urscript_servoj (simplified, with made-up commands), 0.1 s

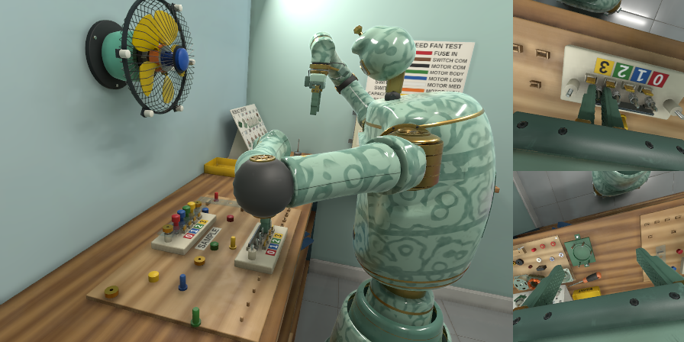R joints 148 60 -86 125 -101 141 -161, 333 -250 322, 0 0 -100, 0 100 0, 110. L joints 99 46 -91 132 118 -108 120, 396 159 51, 1 0 -100, 0 100 0, 10. Torso joints 212. Base. Camera 250 873 426, 23 -93 -30, -96 -26 6
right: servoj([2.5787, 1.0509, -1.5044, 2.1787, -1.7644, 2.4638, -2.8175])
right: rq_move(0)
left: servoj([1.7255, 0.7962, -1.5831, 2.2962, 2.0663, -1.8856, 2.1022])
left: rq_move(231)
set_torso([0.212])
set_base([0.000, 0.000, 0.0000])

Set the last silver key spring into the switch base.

left: servoj([1.7223, 0.7965, -1.5834, 2.2934, 2.0611, -1.8832, 2.0987])
left: rq_move(254)
set_base([0.000, 0.000, 0.0002])
